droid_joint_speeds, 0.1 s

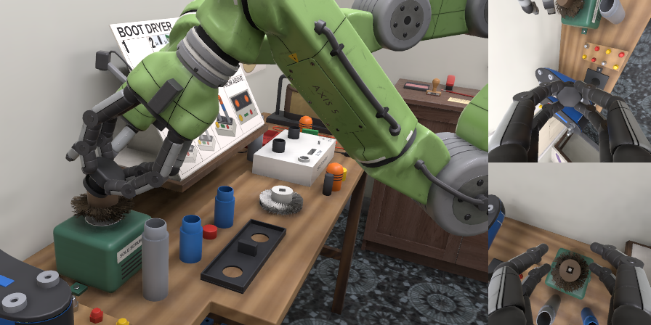R joints -40 40 29 21 145 62 -79, 684 236 216, 62 21 -76, 32 -95 0, 64, tips 18 -40 147, 18 40 147, -18 40 147, -18 -40 147. L joints 29 1 21 115 145 123 120, 528 403 282, 59 17 -79, -79 -7 -61, 13, tips 19 14 146, 18 -16 146, -18 -16 146, -18 15 146. Torso joints 771. Base. Camera 239 798 492, 30 -88 -38, -93 -35 7

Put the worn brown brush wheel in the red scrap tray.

[-0.01, 0.09, -0.13, -0.04, 0.00, -0.08, 0.06, 0.49, 0.000, 0.000, 0.000, 0.000, 0.000, 0.000, 0.000, 0.000, 0.000, 0.000, 0.000, 0.000, 0.00, 0.01, -0.01, -0.02, 0.01, -0.01, 0.01, 1.00, 0.000, 0.000, 0.000, 0.000, 0.000, 0.000, 0.000, 0.000, 0.000, 0.000, 0.000, 0.000, 0.000, 0.000, 0.000, 0.00]
